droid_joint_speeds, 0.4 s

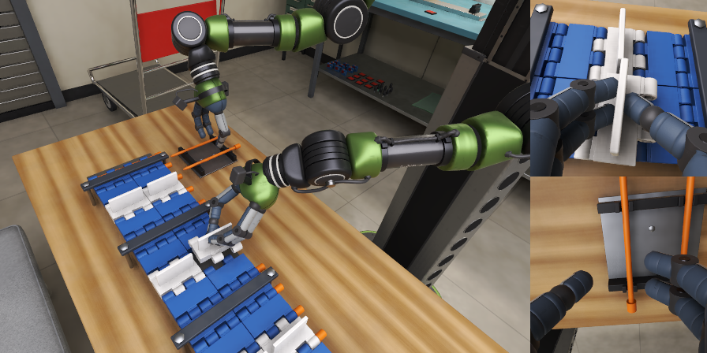R joints 8 20 71 37 -106 71, 565 -229 100, 0 0 -100, 28 -96 0, 39, tips 0 -29 145, 12 28 147, -12 28 147. L joints -19 5 79 27 -26 88, 648 64 104, 74 20 -64, 26 -96 0, 1, tips 0 11 144, 12 -7 146, -12 -7 146. Torso joints 813. Base. Camera 742 414 581, -34 -65 -68, -91 40 7

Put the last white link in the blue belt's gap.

[0.00, 0.00, -0.01, 0.00, 0.00, 0.00, 0.69, 0.000, 0.000, 0.000, 0.000, 0.000, 0.000, 0.000, 0.000, 0.000, -0.04, 0.02, -0.02, -0.24, 0.00, 0.22, 1.00, 0.000, 0.000, 0.000, 0.000, 0.000, 0.000, 0.000, 0.000, 0.000, 0.000, 0.000, 0.000, 0.000]
